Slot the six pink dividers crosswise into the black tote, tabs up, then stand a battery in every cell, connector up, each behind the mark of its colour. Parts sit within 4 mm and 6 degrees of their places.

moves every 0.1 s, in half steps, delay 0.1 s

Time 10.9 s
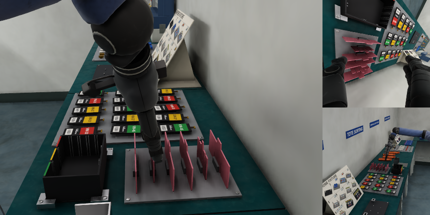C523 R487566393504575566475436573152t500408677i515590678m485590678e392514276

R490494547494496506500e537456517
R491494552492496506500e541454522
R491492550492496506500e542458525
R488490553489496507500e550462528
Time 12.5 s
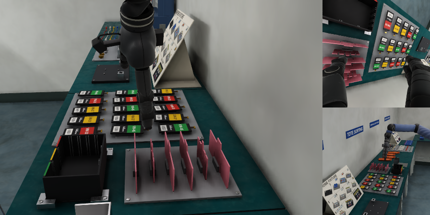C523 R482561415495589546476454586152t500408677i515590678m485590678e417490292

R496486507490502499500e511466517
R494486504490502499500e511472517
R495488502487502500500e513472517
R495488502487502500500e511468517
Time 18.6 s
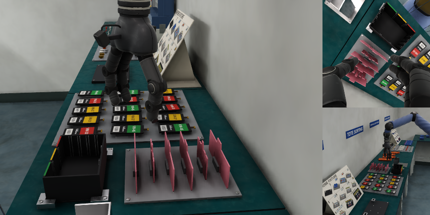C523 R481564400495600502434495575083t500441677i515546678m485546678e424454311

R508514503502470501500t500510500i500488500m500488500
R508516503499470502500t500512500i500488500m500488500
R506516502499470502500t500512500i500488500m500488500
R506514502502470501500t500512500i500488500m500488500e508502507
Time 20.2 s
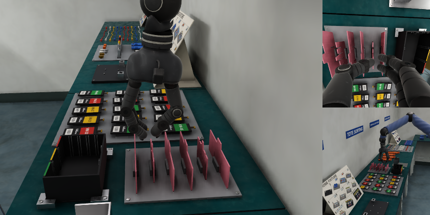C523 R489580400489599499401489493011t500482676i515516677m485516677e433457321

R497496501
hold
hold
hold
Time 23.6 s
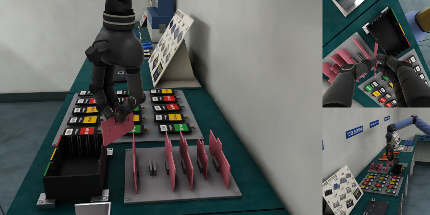C523 R470570402492599507423490563000t500489676i515509678m485509678e422464304

R461498504499538502500e485522476
R461498504500538500500e482518477
R460498505500540500500e481514476
R460498505502540501500e482518479
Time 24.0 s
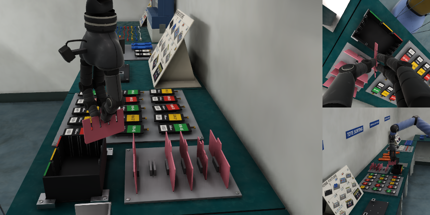C523 R463570403494599508441490580000t500489676i515509678m485509678e419467301

R463496504502538501500e481514481
R463498504499538502500e484516478
R463498504499540502500e487516483
R463502504500538500500e485514482
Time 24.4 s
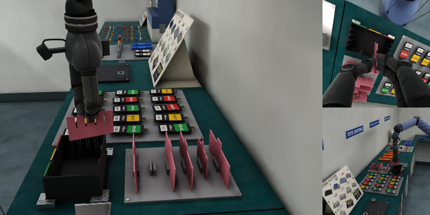C523 R455570403497599510467490594000t500489676i515509678m485509678e416469297

R469512504502532501500
R473522504502524501500
R486518504
R492504504500504500500
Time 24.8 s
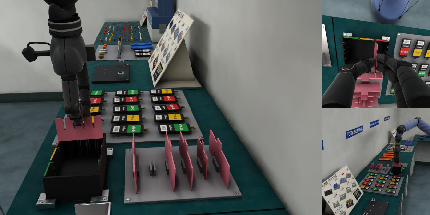C523 R449574404499599511491489599000t500489676i515509678m485509678e414472295

hold
R497496501
hold
hold
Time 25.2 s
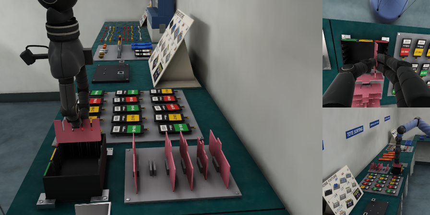C523 R449574404499599511492489599000t500489676i515509678m485509678e414472295

hold
hold
R496500499501500496500
R495502496503498491500
R494504494505498487500
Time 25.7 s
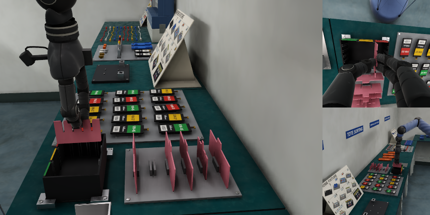C523 R449575404502599512491488599000t500489676i515509678m485509678e412473293

R494504494504498489500
R494506498
R496508501501500496500
R495508502
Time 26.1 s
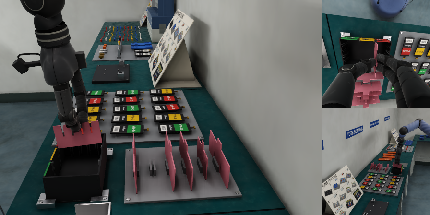C523 R448576403507599514490487599000t500489676i515509678m485509678e410476290

R491504501
R491502501499500502500
R497502501499500508500
R504506501499500510500
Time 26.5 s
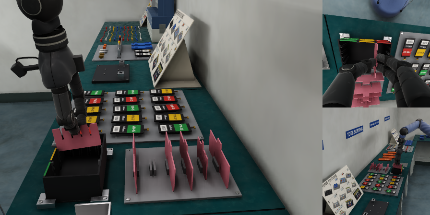C523 R447578403507599514490487599000t500489676i515509678m485509678e409478290

R506508502499500510500
R505506504499500508500
R503504503500500506500
hold
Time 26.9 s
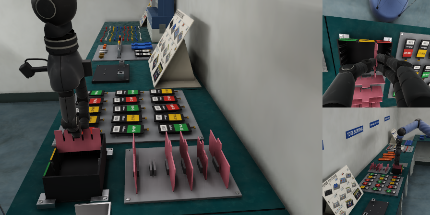C523 R449580403499599513491487599000t500489676i515509678m485509678e412477292

hold
hold
R499520502e500504500
R499542502
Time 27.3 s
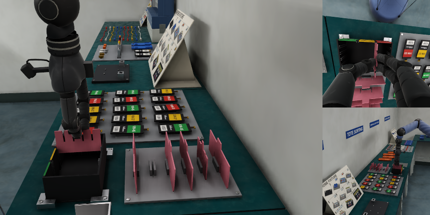C523 R449582403499599514491486599000t500489676i515509678m485509678e413477292

R500550500
R498544499
R496526501
R497506501t500513494i500489494m500489495
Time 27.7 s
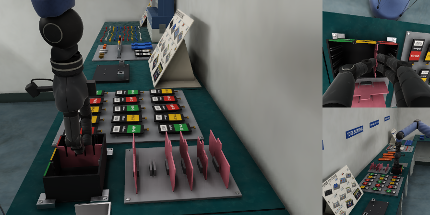C523 R449591403499599513491487599000t500490676i515509678m485509678e415480293

hold
hold
Rt500507498i500494498m500495498
Rt500500501i500500501m500500501
Rt500498500i500501500m500501500
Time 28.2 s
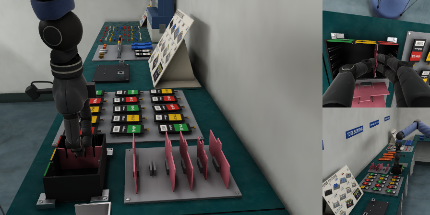C523 R449591403499599514491486599000t500489677i515510678m485510678e415480293

R497498501t500497500i500502500m500502500
Rt500496499i500503499m500504499
Rt500494500i500506500m500507500
Rt500496500
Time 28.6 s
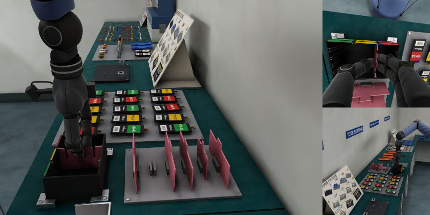C523 R449591403499599514491486599005t500485677i515512678m485513678e415480293

Rm500503500
Rt500499500
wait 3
R497490501
R497476501
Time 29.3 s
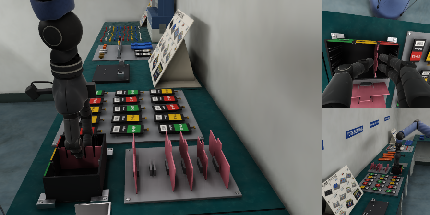C523 R449591403499599514491486599013t500482677i515517678m485517678e415480293

R501448503
R506426502498498499500t500499500m500501500e488472498
R525440502498484499500e498472506
R542470502498470499500e511478517
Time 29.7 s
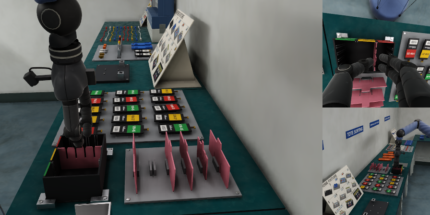C523 R450580403499599513489487598013t500481677i515517678m485517678e413475293

R554494502498462499500
R559498501498462499500
R557500500498462499500
R556500502498462499500
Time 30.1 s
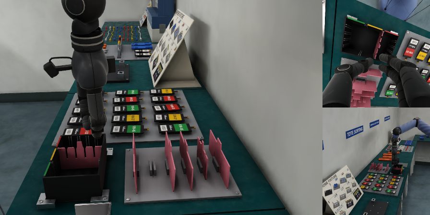C523 R462579403495599512463487592014t500481677i515517678m485518678e419472299

R558498503499462497500
R559498501499462497500e526484530
R557498500499462497500e525482532
R556498502499460497500e527484532
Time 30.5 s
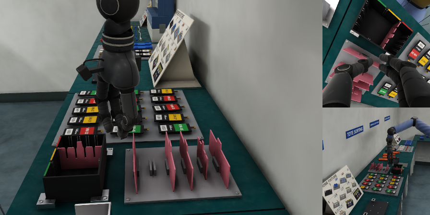C523 R473579403493599510441487580014t500481677i515517678m485518678e424469304

R556500502499460497500e529490533
R559500501499462497500e529486538
R557498500499462497500
R556496502499462497500
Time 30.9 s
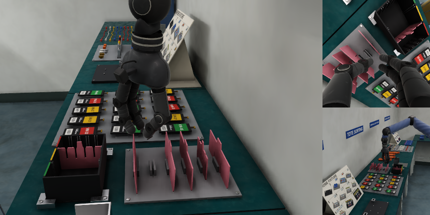C523 R486580402491599508421488560014t500481677i515517678m485518678e430466312

R556498502499462497500
R556500502499462497500
R559498501499462497500e530486548
R559498501499462497500e529484550
